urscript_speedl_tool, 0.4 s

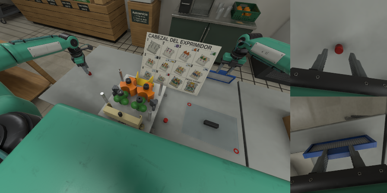R 530 487 515, 0 100 0, 92 0 -39, 49. L -429 515 569, 0 100 0, 36 0 -93, 52. Base. Camera 1387, 0 84 54, 100 0 0

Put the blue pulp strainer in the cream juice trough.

speedl(in_tool([0.000, -0.001, -0.130, 0.00, 0.00, 0.00]), a=5) # right
rq_move(164) # right
speedl(in_tool([0.000, 0.000, 0.000, 0.00, 0.00, 0.00]), a=5) # left
rq_move(134) # left
set_base([0.000, 0.000, 0.000])
